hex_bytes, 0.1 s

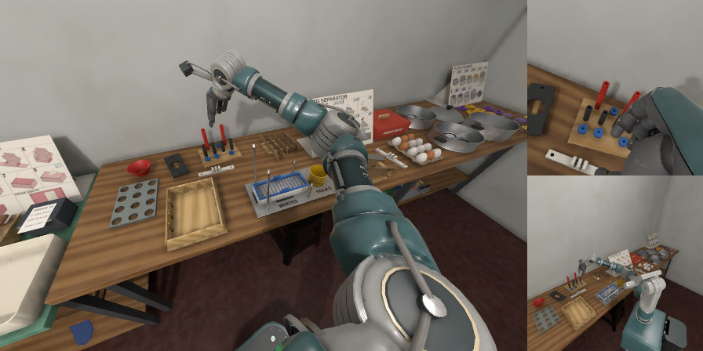R -194 311 594, -30 95 -9, -30 -1 95, 22, tips 15 21 125, 15 72 125, 6 44 74, -10 40 66, -21 39 59. Base. Head -35 45. Camera 625, 0 71 70, 100 0 0

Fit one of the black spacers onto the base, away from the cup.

8D28A28477F7813812C43800800800800800800800800800800800800800800800800800800800800
